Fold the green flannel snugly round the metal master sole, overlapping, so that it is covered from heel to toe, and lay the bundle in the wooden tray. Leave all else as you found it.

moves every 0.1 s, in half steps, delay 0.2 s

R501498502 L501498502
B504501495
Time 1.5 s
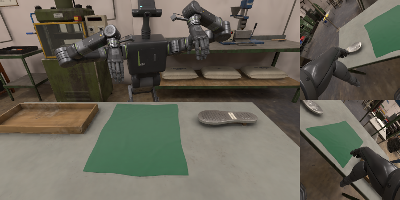C529 R459572441500600500521500402096t515488623i521606624m504606625r487607622l472604602e380552466 L554549447500600500478500598096t515512623i521394624m504394625r487393622l472396602e612529510

B514504481
B527507463
B538509449
B545510441
B545510440
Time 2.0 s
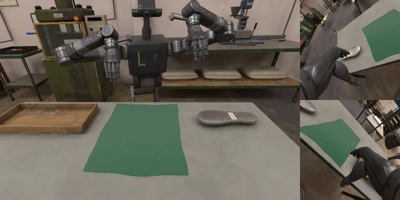C529 R452572436500600500512500401096t515488623i521606624m504606625r487607622l472604602e376552467 L548548431500600500488500599096t515512623i521394624m504394625r487393622l472396602e611529488

B540509446
B531507458
B518504475
hold
hold
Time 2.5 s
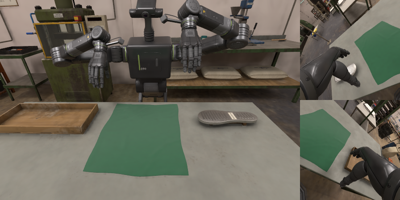C529 R440572424500600501494501400096t515488623i521606624m504606625r487607622l472604602e370552471 L533549403500600501506499600096t515512623i521394624m504394625r487393622l472396602e606529449

hold
hold
hold
hold
hold
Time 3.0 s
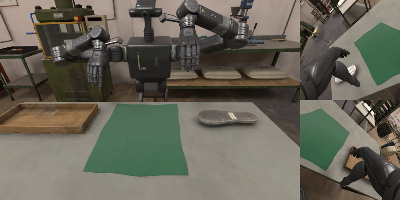C529 R440572425500600501494501400096t515488623i521606624m504606625r487607622l472604602e370552471 L533549404500600500506500600096t515512623i521394624m504394625r487393622l472396602e605529449

hold
hold
hold
hold
R506502499t500504501i500496501m500496500r500496500l500497502 L515506495
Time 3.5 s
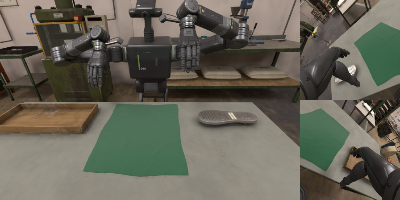C529 R440572425500600500494500400096t515488623i521606624m504606625r487607622l472604602e370552470 L533549404500600500506500600096t515512623i521394624m504394625r487393622l472396602e605529449

R515506500t500510501i500490501m500490500r500490500l500493504 L534516489
R523512498t500511501i500488501m500488500r500488500l500491504 L559528480
R531516495t500512500i500488500m500488500r500488500l501491504 L578538474
R536522492t500512500i500489500m500488500r500488500l501492503 L589544469500498500500
R542528492t500512500i500489500m500488500r500488500l500491502 L594548466
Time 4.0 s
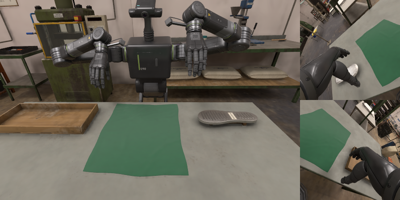C529 R444575424500600501494501400079t515500624i521593626m504594625r488594622l472595607e373552467 L543554400500600500506500600096t515512623i521394624m504394625r487393622l472396602e612535453

R544534491498502501500t500513500i500488500m500488500r500488500l500490502 L596548465e546540547
R546536490t500505500i500499500m500499500r500495500l500494501 L594550466498498501500
R540538491t501517498i500493499m500497499r500496500l500495500 L589556469
R532540492t500501500i500497500m500496500r500497500l500496500 L581566470499498498500
R522536495499502498500t500506500i500495500m500496500 L564574476499498498500
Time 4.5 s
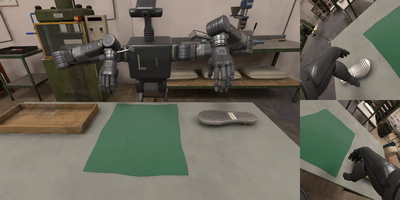C529 R455584421499600500493500400052t515515624i521581625m504583625r488581622l473583609e381555456 L567568391499600500505500600096t515512623i521394624m504394625r487393622l472396602e624546465

R513532499t501516497i500488499m500492499 L545576484
R505524502t500498500i500501500m500499500l500499500 L525564493
R501516502i500502500 L510546498
R499508503m500502501 L500522500
Ri500502500
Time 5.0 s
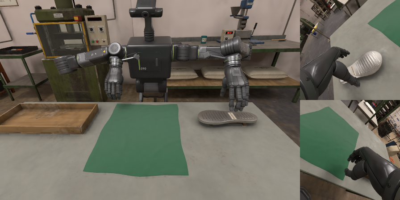C529 R458591420500600500492500400039t516522624i521575625m504577625r488578622l472580609e383560454 L578585386500600500504500600096t515512623i521394624m504394625r487393622l472396602e627553471

hold
R498498501 L499498503
hold
hold
hold
R497496503 L497494503
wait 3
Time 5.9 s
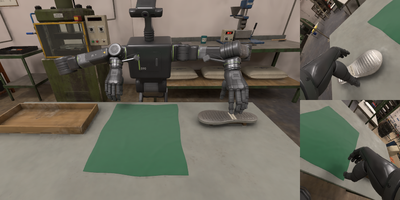C529 R458592420500600500492500400045t515517624i521577625m504577625r488578622l472580609e383560454 L578586386500600500504500600096t515512623i521394624m504394625r487393622l472396602e628554471

L498516501
L499536498
L500554500
L500556500
L500550500e502504504
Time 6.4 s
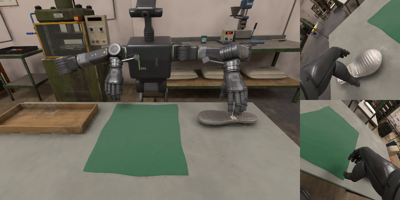C529 R458592420500600500492500400045t515517624i521577625m504577625r488578622l472580609e383560454 L578591386500600500504500600096t515512623i521394624m504394625r487393622l472396602e628555472

L498536501
L499518503
hold
hold
L498496501
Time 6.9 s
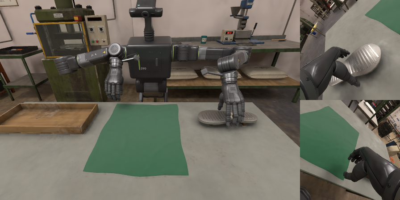C529 R458592420500600500492500400045t515517624i521577625m504577625r488578622l472580609e383560454 L578601386500600500504500600096t515512623i521394624m504394625r487393622l472396602e628556473

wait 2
Lt500498501i500502501m500503500r500503500l500502501
Lt500496501i500505501m500505500r500505500l500503502
Lt500496501m500505500r500505500
Lt500494501i500506501m500505500r500505500
Lt500494500i500505500m500505500r500505500l500503502
Lt500495500i500505500m500505500r500505500l500503502
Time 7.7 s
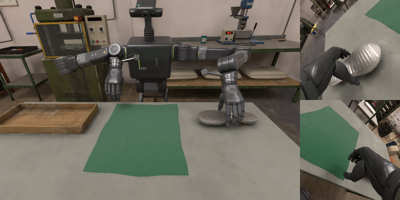C529 R458592420500600500492500400045t515517624i521577625m504577625r488578622l472580609e383560454 L578601386500600500504500600093t515507624i521400625m504399625r488399622l472398604e628556473

Lt500496500i500499500m500505500r500505500l500503502
Lt499500500m500505500r500505500l500503502
Lt500498500i500502500m500501500r500505500l501505502
Lt500483501i500511501m500504500r500502500
Lt501467499i500518501m500508500r500504500l500503501
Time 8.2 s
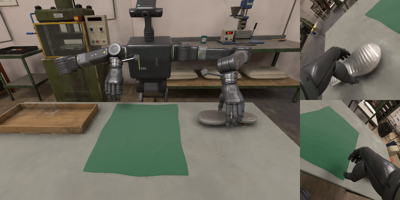C529 R458592420500600500492500400045t515517624i521577625m504577625r488578622l472580609e383560454 L578601386500600500504500600086t515503624i521401626m504404625r488406621l472405607e628556473

Lt502457496i499522501m500512500r500506500
hold
Lt502458495i499524500m500513499r500507501l499498500
hold
hold
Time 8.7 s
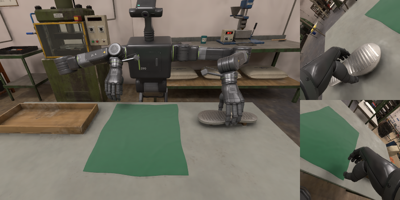C529 R458592420500600500492500400045t515517624i521577625m504577625r488578622l472580609e383560454 L578601386500600500504500600081t515500625i520404625m504405625r487406621l473410609e628556473

L496480502
L492464501
L475442498
L453430497
L423446495498502501500t500459495r501505500
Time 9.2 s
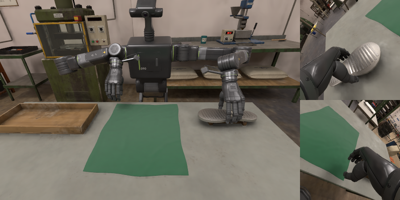C529 R458592420500600500492500400045t515517624i521577625m504577625r488578622l472580609e383560454 L577596386500600500504500600081t516500625i520404625m503405625r487406622l472408608e628555471

L400472492500504500500
L388490491500504500500e453484425
L386492490499506498500e446482424
L388494491499506498500t499459495i500524501r501506500e440484426
L387494492500506500500e435486428
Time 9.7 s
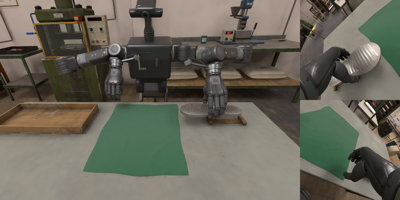C529 R458592420500600500492500400045t515517624i521577625m504577625r488578622l472580609e383560454 L553590383500600500507500600081t516500625i520404625m504405625r487406622l472408608e618551455

L388496491498506501500e429490431
L388496491498506501500e427492436
L388496491500506500500e419494438
L388494491500506500500e415490444
L391494492500506500500e411494448
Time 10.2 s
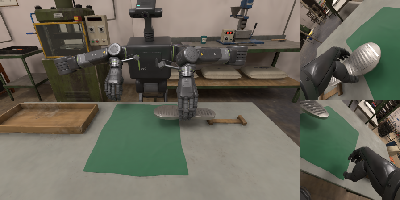C529 R458592420500600500492500400045t515517624i521577625m504577625r488578622l472580609e383560454 L524590380500600500512500599081t515500625i521404625m504405625r488406622l472408608e599549438

L391494492498504501500e407492454
L391498492498502501500e405496460
L395506490498502501500e404500467
L412528494e416512474
L432548496e437526482
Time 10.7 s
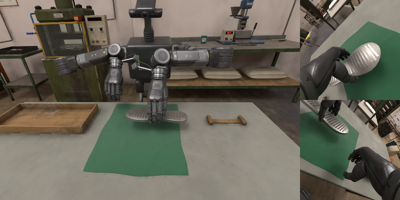C529 R458592420500600500492500400045t515517624i521577625m504577625r488578622l472580609e383560454 L496592377500600500516500599081t515500625i521404625m504405625r488406622l472408608e576548426

L462554499e462530489
L485546500e484526494
L498530501t499459495m501513499r500506500e495518498
L503522503e497514499
hold
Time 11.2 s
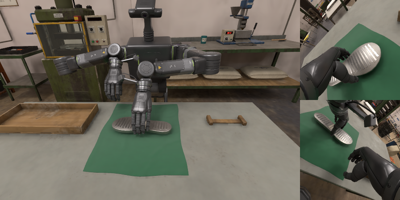C529 R458592420500600500492500400045t515517624i521577625m504577625r488578622l472580609e383560454 L486605376500600500516500599081t515500625i521404625m504405625r488406622l472408608e566554423

L502500504
Lt503458495m500512500
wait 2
Lt502462497i500521501m500511500r500505501l500499500
Lt501481502i500510503m500504501r500499501l500495498
L501496502t500502501i500498501m500495500r500496500l500491496
Lt500510499i500495500m500493500r500494500l500492496
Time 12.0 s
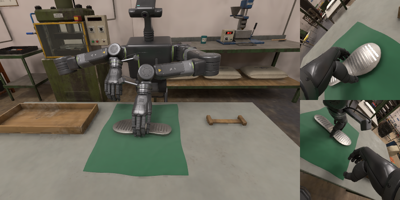C529 R458592420500600500492500400045t515517624i521577625m504577625r488578622l472580609e383560454 L486606376500600500516500599081t515500625i521403625m504404625r487405622l472408608e566554424

Lt500511498i500495499m500492499r500492499l500493496
Li500496499m500496500r500494500l500496498
L503498501t500503500i500498500
Lt500499500
hold
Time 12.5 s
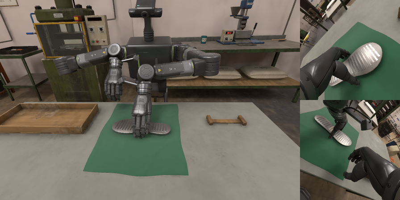C529 R458592420500600500492500400045t515517624i521577625m504577625r488578622l472580609e383560454 L486606376500600500516500599096t515511623i521396625m504396625r487396622l472400604e566554423

hold
hold
L503498503
L505498502
Li500501500
hold
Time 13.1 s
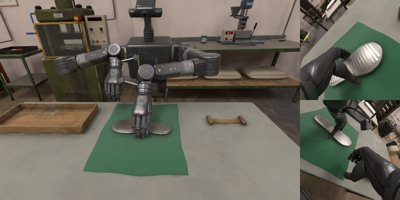C529 R458592420500600500492500400045t515517624i521577625m504577625r488578622l472580609e383560454 L486606376500600500516500599096t515509624i521396625m504396626r487396622l472398603e567554424

hold
L501480502t500494501i500507501m500505500r500505500l500504502
L502460504t500488501i500513501m500511500r500511500l500509504
L509436511500498500500t500488501i500514501m500511500r500512500
L521430523t500492500i500511500m500511500r500511500l500506503
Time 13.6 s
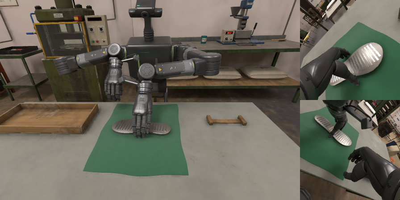C529 R458592420500600500492500400045t515517624i521577625m504577625r488578622l472580609e383560454 L486602376500600500516500599087t515505624i521404626m504401626r487401622l472401605e567553424

L538448546500496500500i500510500m500512500r500512500l501507502e541468512
L554476566500496500500t500499498i500510500m500512500r500512500l501510502e556480517
L565496576500494500500t500493500i500504500m500511500r500510500e566492521
L568502579t500489500i500504500m500505500r500505500l500506500e568500524
L567504580502496499500t500489500i500503500m500503500r500503500l500504500e569502526
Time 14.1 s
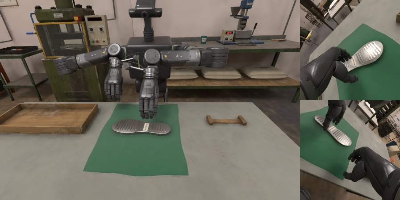C529 R458592420500600500492500400045t515517624i521577625m504577625r488578622l472580609e383560454 L496592389500600499512501599060t515495625i521420626m504419626r487419622l473415609e578547427

R503500501 L567504580502496499500t500494499i500507499m500503499l500504500e563500528
R504512500 L566504578502494499500t500501500i500501500m500501500l500502500
R509524500e505508496 L566508578t500498500i500501500m500501500
R513542499 L558524570t500499500i500498500m500499500
R514550498 L546542558500498500500
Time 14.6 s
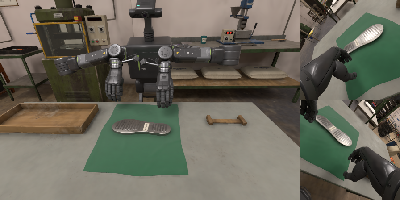C529 R459594420500600500492500400045t515517624i521577625m504577625r488578622l472580609e383561453 L513594408500600499508501600048t515486625i521424626m504423625r487422622l473420609e595547435

R511550500 L529550535
R504538500 L513546518
R503526501 L502536505502500499500
R501520502 L500526504
L499514503
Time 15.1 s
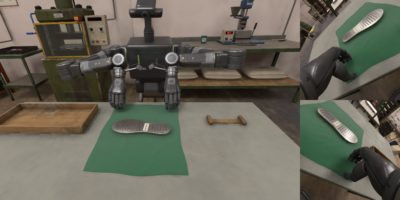C529 R461605420500600500492500400045t515517624i521577625m504577625r488578622l472580609e384567453 L520605416500600500507500600046t515484624i521423625m504422625r487422622l473420609e601554438

R499506503
hold
Rt500499501
L501506502
Rt500504500i500495500m500495500r500495500l500495500 Lt500495500i500505500m500504500r500505500l500505500
Rt500505500
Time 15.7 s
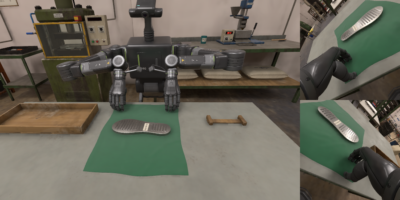C529 R461606420500600500492500400045t515517624i521577625m504577625r488578622l472580609e384568453 L520606416500600500507500600046t515484624i521423625m504422625r487422622l473420609e601555438

R499504503i500495500m500495500r500495500 Lm500504500r500505500
Ri500495500m500495500r500495500l500495500 Lt500496500i500505500m500504500r500506500l500505500
Rt500504500i500495500m500495500r500495500l500495500 L501504502t500496500m500504500r500506500l500505500
R499506503t500504500i500495500m500495500r500495500l500495500 Li500505500m500504500r500506500
Rt500505500i500495500m500495500r500495500l500495500 Lt500496500i500505500m500504500r500506500l500505500
